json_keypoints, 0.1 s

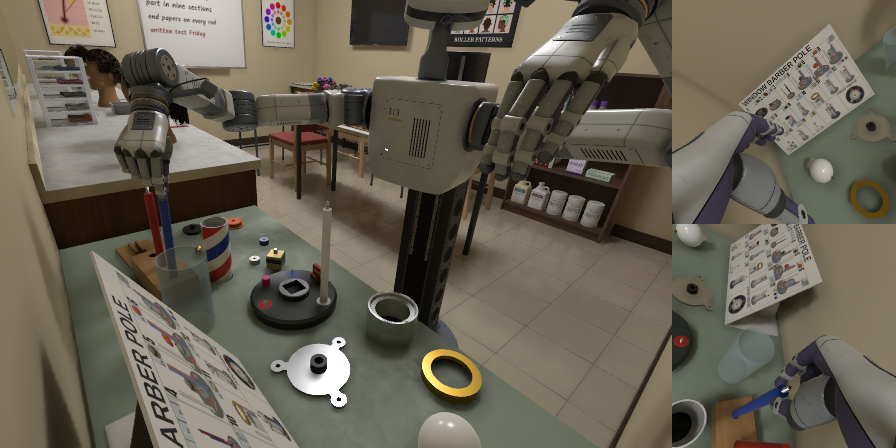R 688 -175 234, 0 0 -100, 64 77 0, 2, tips 14 35 124, 19 59 125, 7 44 63, -10 42 56, -22 41 51. L 521 360 383, 0 0 -100, -98 20 0, 96, tips 15 12 123, 21 -106 124, 4 -106 125, -13 -107 122, -28 -104 102. Base. Camera 932 446 470, -69 -58 -44, -66 75 5
{"right": {"points": [688.5, -175.3, 354.4, 681.5, -183.6, 234.4, 695.2, -167.0, 234.4], "thumb": [14.1, 35.0, 123.9], "index": [18.6, 58.9, 125.3], "middle": [6.7, 44.2, 63.3], "ring": [-10.3, 41.8, 56.3], "little": [-21.5, 41.2, 51.5]}, "left": {"points": [520.4, 359.6, 502.8, 463.8, 371.2, 382.7, 577.4, 347.9, 382.9], "thumb": [15.0, 12.0, 123.1], "index": [21.1, -105.6, 124.2], "middle": [4.0, -106.2, 125.3], "ring": [-12.6, -106.9, 121.5], "little": [-28.2, -104.4, 102.2]}, "base": [0.0, 0.0, 0.000]}

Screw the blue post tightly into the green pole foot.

{"right": {"points": [677.3, -154.7, 369.9, 670.8, -162.4, 249.9, 683.6, -147.0, 249.9], "thumb": [21.3, 60.1, 113.3], "index": [20.1, 34.5, 114.1], "middle": [6.7, 44.7, 62.7], "ring": [-10.4, 42.4, 55.6], "little": [-21.5, 42.2, 50.5]}, "left": {"points": [520.1, 359.8, 502.9, 463.6, 371.5, 382.8, 577.2, 348.1, 383.0]}}
